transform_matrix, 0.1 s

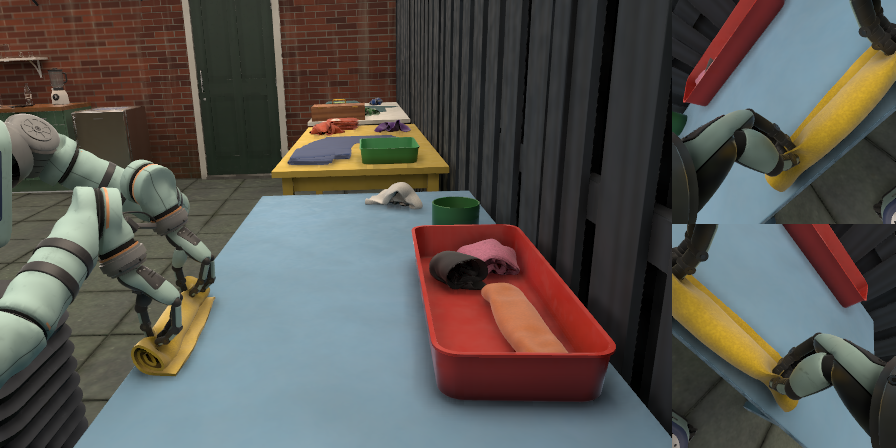R 433 -88 43, -23 0 -97, 97 -2 -23, 3, tips 13 31 104, 18 45 104, 3 47 104. L 437 82 43, -23 1 -97, -97 2 23, 4, tips 14 -30 104, 18 -45 105, 3 -48 104. Base. Camera 740 -810 425, -4 96 -29, 100 3 -4
right matrix: 0.021 0.973 -0.231 0.433 1.000 -0.022 0.000 -0.088 -0.005 -0.231 -0.973 0.043; gripper: 0.003; thumb: 0.013 0.031 0.104; index: 0.018 0.045 0.104; middle: 0.003 0.047 0.104
left matrix: -0.019 -0.973 -0.229 0.437 -1.000 0.017 0.012 0.082 -0.008 0.229 -0.973 0.043; gripper: 0.004; thumb: 0.014 -0.030 0.104; index: 0.018 -0.045 0.105; middle: 0.003 -0.048 0.104
base: 0.000 0.000 0.000

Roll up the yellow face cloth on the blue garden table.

right matrix: 0.021 0.932 -0.362 0.441 1.000 -0.019 0.009 -0.088 0.001 -0.362 -0.932 0.044; gripper: 0.000; thumb: 0.014 0.040 0.101; index: 0.017 0.040 0.102; middle: 0.003 0.046 0.104
left matrix: -0.020 -0.928 -0.371 0.445 -1.000 0.018 0.009 0.082 -0.001 0.371 -0.928 0.044; gripper: 0.000; thumb: 0.014 -0.039 0.101; index: 0.017 -0.040 0.103; middle: 0.003 -0.047 0.104
